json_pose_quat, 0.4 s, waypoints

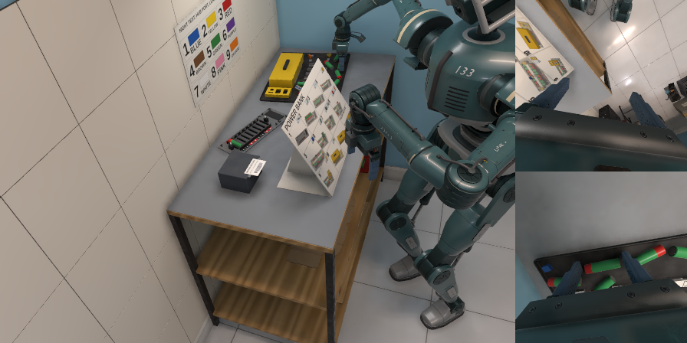R 59 -745 27, 0 -1 -100, 52 85 -1, 73. L 411 67 223, 0 0 -100, 0 100 0, 110. Base. Camera 868 847 1044, -15 -72 -68, -94 31 -13
{"right": {"position": [0.059, -0.745, 0.027], "rotation": [0.001, 0.271, 0.962, -0.005], "gripper": 0.073}, "left": {"position": [0.411, 0.067, 0.223], "rotation": [0.000, 0.000, -1.000, 0.000], "gripper": 0.110}, "base": [0.000, 0.000, 0.000]}

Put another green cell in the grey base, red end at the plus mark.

{"right": {"position": [0.059, -0.745, 0.028], "gripper": 0.058}}
